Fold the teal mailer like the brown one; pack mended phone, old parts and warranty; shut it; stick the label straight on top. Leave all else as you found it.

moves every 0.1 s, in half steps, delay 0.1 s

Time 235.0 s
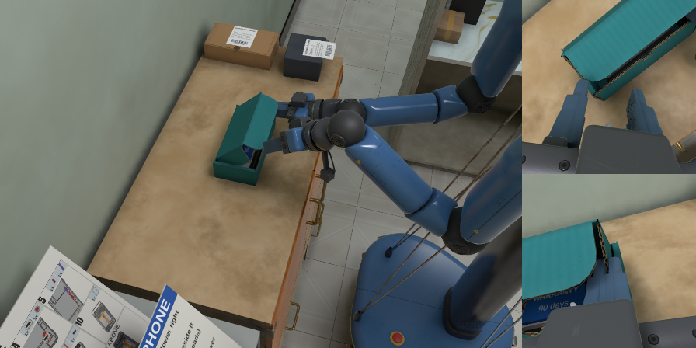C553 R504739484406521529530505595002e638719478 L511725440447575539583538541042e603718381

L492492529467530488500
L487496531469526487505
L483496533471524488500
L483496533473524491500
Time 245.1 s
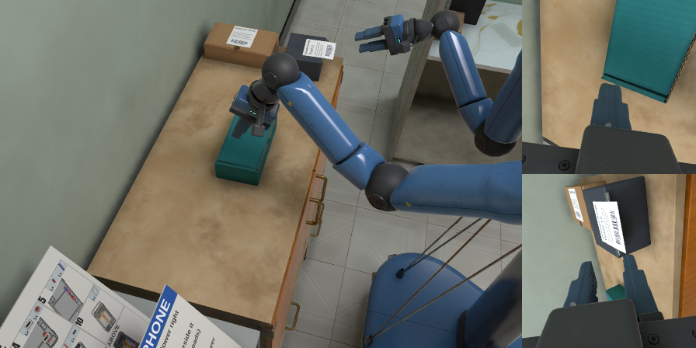C553 R571728537413544524542590488030e650738458 L489723446459591510588542478000e568707396

hold
hold
hold
R485522510505496520500
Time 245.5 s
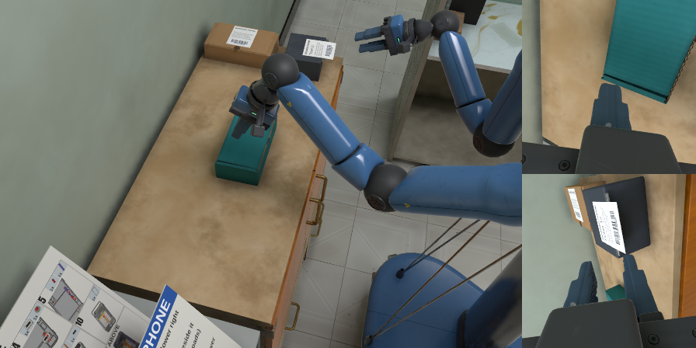C553 R571728537413544524542590488030e650738458 L489723446459591510588542478000e568707396

R467546519510494538500
R462554523511494544500
R462548523510494542500
R465532520508498530500
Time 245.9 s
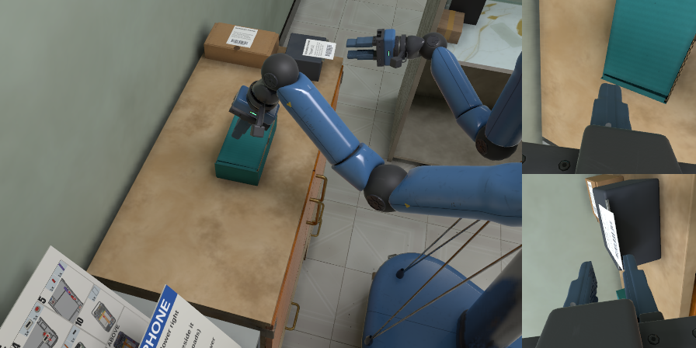C553 R563738542403514521514599497030e651738456 L489723446460591510588542478000e568707396

R464516513504502516500
R462506510502500508500
R465504506502500504470
R479502504501500502500
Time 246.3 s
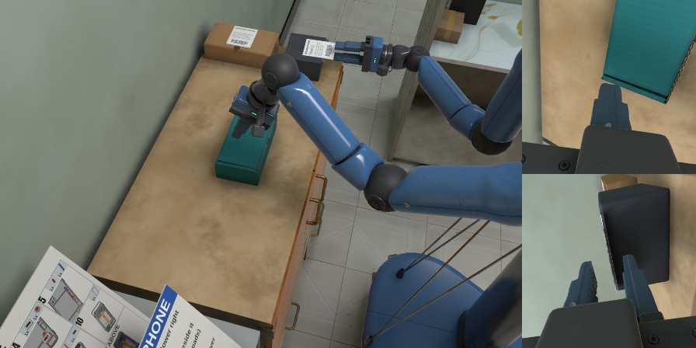C553 R555740544402505521505600499030e649738461 L489723446460591510588542478000e568707396

hold
hold
hold
hold
